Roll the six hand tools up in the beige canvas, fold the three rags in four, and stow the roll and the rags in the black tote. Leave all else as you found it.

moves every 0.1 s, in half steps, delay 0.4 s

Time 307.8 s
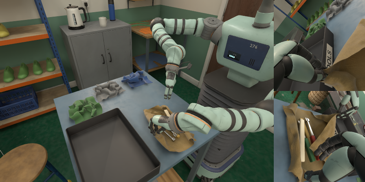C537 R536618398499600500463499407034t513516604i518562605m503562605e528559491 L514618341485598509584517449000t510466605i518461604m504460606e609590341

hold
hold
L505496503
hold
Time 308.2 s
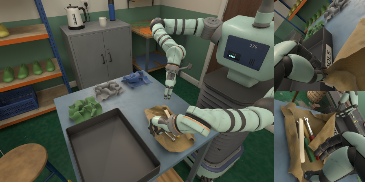C537 R536617397500600500461500408034t513516604i518562605m503562605e528559490 L514618340486598510583517446000t510466605i518461604m504460606e608589341

hold
hold
hold
hold
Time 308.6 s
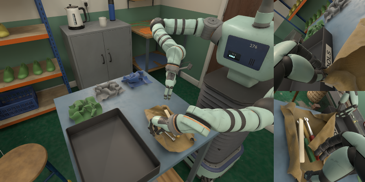C537 R536617397500600500461500408034t513516604i518562605m503562605e528559490 L514618341486598510583517446000t510466605i518461604m504460606e608589341

hold
hold
hold
hold
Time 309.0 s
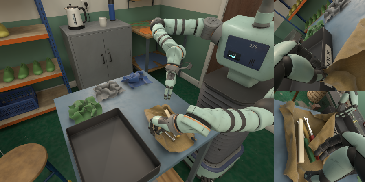C537 R536617397499600500461500408034t513516604i518562605m503562605e528559490 L514618341486598510583517446000t510466605i518461604m504460606e608589341

hold
hold
hold
hold
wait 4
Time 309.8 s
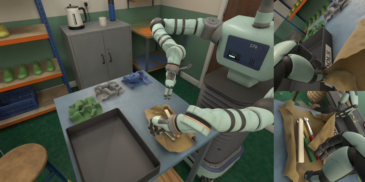C537 R536617397499600500461500408034t513516604i518562605m503562605e528559490 L514618341486598510583517446000t510466605i518461604m504460606e608589341

hold
hold
hold
hold
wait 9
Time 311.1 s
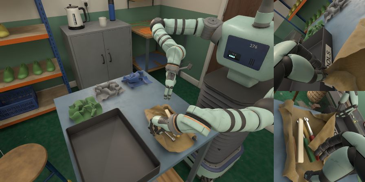C537 R536617397499600500461500408034t513516604i518562605m503562605e528559490 L514618341486598510583517446000t510466605i518461604m504460606e608589341

hold
hold
hold
hold
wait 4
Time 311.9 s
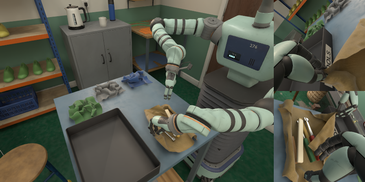C537 R536617397499600500461500408034t513516604i518562605m503562605e528559490 L514618341486598510583517446000t510466605i518461604m504460606e608589341

hold
hold
hold
hold
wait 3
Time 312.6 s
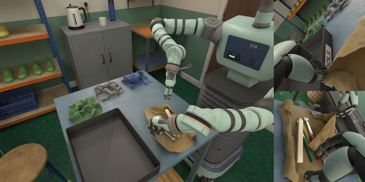C537 R536617397499600500461500408034t513516604i518562605m503562605e528559490 L514618341486598510583517446000t510466605i518461604m504460606e608589341

hold
hold
hold
hold
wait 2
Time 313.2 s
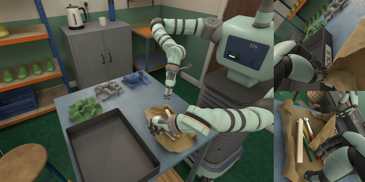C537 R536617397499600500461500408034t513516604i518562605m503562605e528559490 L514618341486598510583517446000t510466605i518461604m504460606e608589341

hold
hold
hold
hold
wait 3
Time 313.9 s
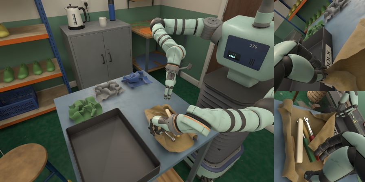C537 R536617397499600500461500408034t513516604i518562605m503562605e528559490 L514618341486598510583517446000t510466605i518461604m504460606e608589341

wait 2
R502498497500504500500
R503500492500510500500
R504502486500516500500
R504502482499520502500
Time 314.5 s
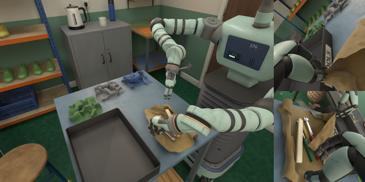C537 R536617397499600500461500408034t513516604i518562605m503562605e528559490 L514618341486598510583517446000t510466605i518461604m504460606e608589341

R505504477499524502500
R507506474500528500500
R508506472500530500500
R506506471500530500500
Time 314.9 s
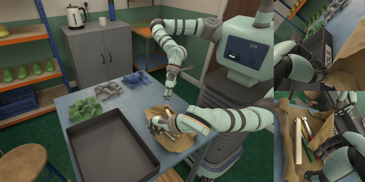C537 R536618396500600500455500411034t513516604i518562605m503562605e527559487 L514618341486598510583517446000t510466605i518461604m504460606e608589341

R505508473499530502500
R505506473499532502500
R505506473500532500500
R506506471500530500500
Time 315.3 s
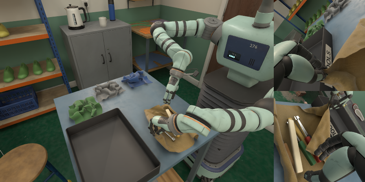C537 R537620390500600500437500422034t513516604i518562605m503562605e527561478 L514618341486598510583517446000t510466605i518461604m504460606e608589341

R505506473499530502500
R506506475499530502500
R507506478500524500500
R504504482500520500500
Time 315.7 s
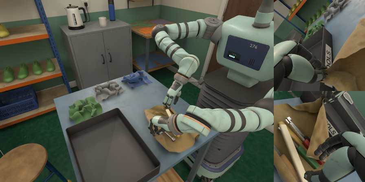C537 R537622383500600500420500439034t513516604i518562605m503562605e529563466 L514618341486598510583517446000t510466605i518461604m504460606e608589341

R503500488500516500500
R503498492500510500500
R504498498
R502498501
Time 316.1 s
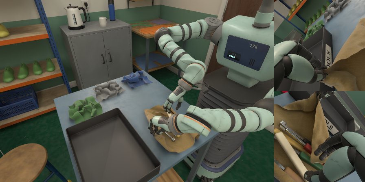C537 R538624377500600500409500458034t513516604i518562605m503562605e532564455 L514618340486598510583517446000t510466605i518461604m504460606e608589341

hold
hold
hold
hold
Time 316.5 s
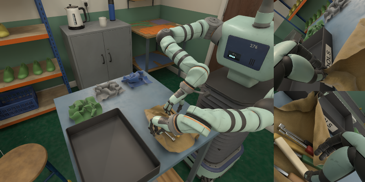C537 R538625375500600500406500466034t513516604i518562605m503562605e533564451 L514618340486598510583517446000t511466605i518461604m504460606e608589341

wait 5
R501498503499500506500e500496496
R498500503495498511500
R494500506492496516500
R490502508492494521500
R489506510489494526500
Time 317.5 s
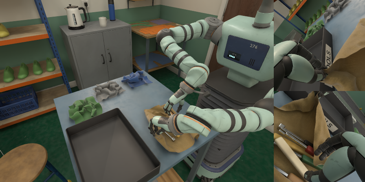C537 R538625375499600500406500465034t513516604i518562605m503562605e533563451 L514618340486598510583517446000t511466605i518461604m504460606e608589341

R488506509488494528500
R488506509488494528500
R488506509486494529500
R489508510488492528500
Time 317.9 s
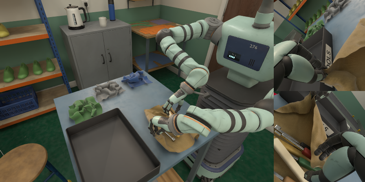C537 R536626376486599494409485463034t513516604i518562605m503562605e533565453 L514618340486598510583517446000t511466605i518461604m504460606e608590341

R490508508490494524500
R492506505494496517500
R495508504495498511500e502504497
R498510503e502504497
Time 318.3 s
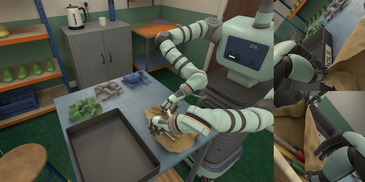C537 R532628377468593485415464461034t513516604i518562605m503562605e532568454 L514618340486598510583517446000t511466605i518461605m504460606e608590341

R498512503499500502500
R498514503
R496512502
R499506502
